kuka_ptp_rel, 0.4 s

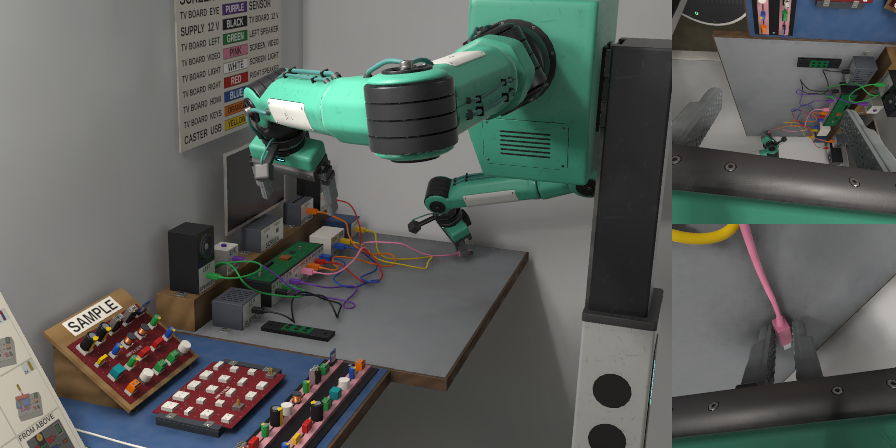R joints -15 37 4 89 4 -85 142, 329 -644 20, -16 -56 -82, 67 -67 33, 16. L joints 59 91 -66 134 108 -63 -60, 377 306 389, 3 -51 -86, 99 -10 10, 110. Torso joints 849. Base. Camera -227 1705 803, 34 -89 -29, -93 -36 1

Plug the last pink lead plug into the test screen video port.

R: PTP_REL {A1 -1.51, A2 -0.84, A3 0.89, A4 1.93, A5 -3.07, A6 0.51, A7 3.68}
R: GRIP(22.5)
L: PTP_REL {A1 -0.02, A2 0.09, A3 -0.02, A4 0.04, A5 0.04, A6 0.06, A7 -0.08}
